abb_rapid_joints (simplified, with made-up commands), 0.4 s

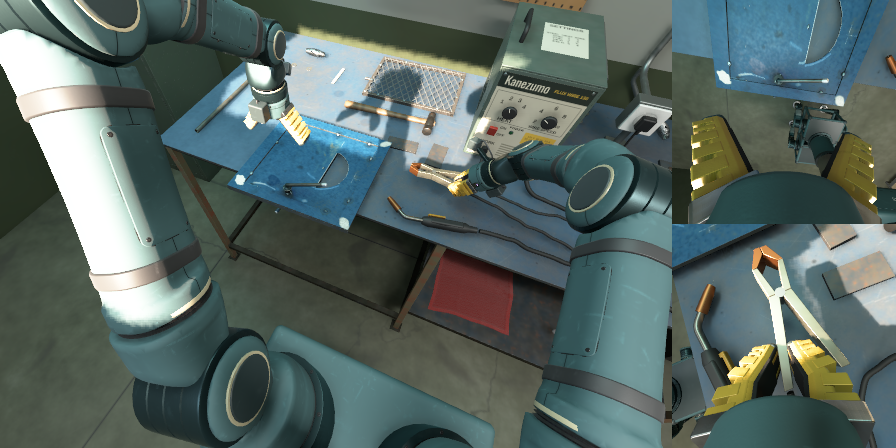R joints -5 69 -11 64 35 44 80, 714 -45 926, 14 55 -82, 97 -25 0, 7. L joints 13 23 -4 98 -22 54 -5, 524 371 1104, 0 0 -100, 0 -100 0, 87. Torso joints 186. Camera 75 29 1570, 50 23 -83, 41 -91 0
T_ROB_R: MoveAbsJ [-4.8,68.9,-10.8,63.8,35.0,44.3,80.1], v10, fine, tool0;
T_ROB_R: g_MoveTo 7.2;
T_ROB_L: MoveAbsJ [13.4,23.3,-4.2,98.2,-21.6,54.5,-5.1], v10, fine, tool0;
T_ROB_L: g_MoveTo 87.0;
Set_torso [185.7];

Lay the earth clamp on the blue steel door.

T_ROB_R: MoveAbsJ [-8.4,66.9,-10.7,68.2,36.5,39.5,83.3], v100, fine, tool0;
T_ROB_R: g_MoveTo 1.5;
T_ROB_L: MoveAbsJ [13.4,23.3,-4.2,98.2,-21.6,54.4,-5.2], v10, fine, tool0;
